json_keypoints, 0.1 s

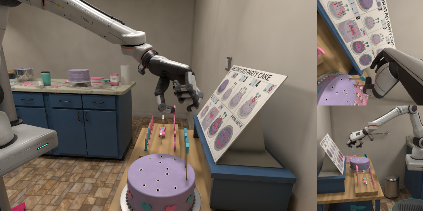R 716 191 1122, 29 -45 -84, 92 38 11, 20, tips 24 37 155, 24 96 156, 9 62 105, -14 57 94, -30 55 84. Camera 827 -351 1306, -32 91 -28, 94 33 2
{"arm": {"points": [681.1, 245.8, 1223.0, 697.4, 183.6, 1119.8, 734.0, 199.0, 1124.0], "thumb": [24.2, 37.3, 154.5], "index": [24.2, 95.5, 156.2], "middle": [9.3, 61.7, 105.1], "ring": [-13.6, 57.1, 93.5], "little": [-30.0, 55.3, 84.5]}}

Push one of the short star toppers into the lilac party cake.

{"arm": {"points": [651.4, 289.5, 1230.6, 676.0, 224.3, 1130.9, 710.2, 245.2, 1133.7], "thumb": [24.2, 37.0, 154.6], "index": [24.2, 95.6, 156.1], "middle": [9.2, 61.9, 104.6], "ring": [-13.6, 57.2, 93.5], "little": [-30.5, 56.1, 84.3]}}
